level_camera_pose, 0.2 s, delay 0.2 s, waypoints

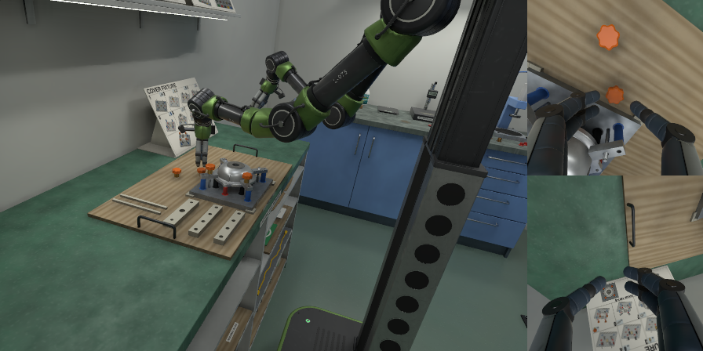R 9 357 1488, -40 92 -2, -37 -18 -91, 24, tips 0 -21 145, 12 20 147, -12 20 147. L -169 481 1134, 1 100 -1, -11 1 99, 41, tips 0 30 146, 12 -29 146, -12 -29 146. Base. Camera 560, 5 41 91, 99 -12 0
R502589622460592498463482409024t500500500i500500500m500500500 L458620534501600499489501599041t500500500i500500500m500500500 B500500500

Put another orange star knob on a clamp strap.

R502589622460592498464482408024 L458621534500600500489500599041t500499500i500501500 B501500500
